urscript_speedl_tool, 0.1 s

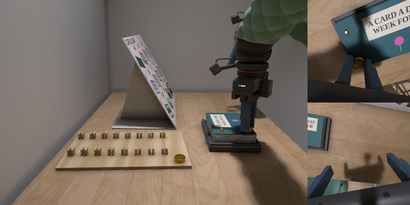R 285 129 899, -34 94 5, -28 -15 95, 110. L 225 230 627, 0 100 0, 61 0 79, 22. Base. Camera 1092, 0 26 96, 100 1 0

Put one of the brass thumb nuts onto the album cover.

speedl(in_tool([-0.003, 0.004, 0.001, 0.00, 0.00, 0.00]), a=5) # right
rq_move(0) # right
speedl(in_tool([0.000, 0.000, 0.000, 0.02, 0.03, 0.43]), a=5) # left
rq_move(255) # left
set_base([0.000, 0.000, 0.00])
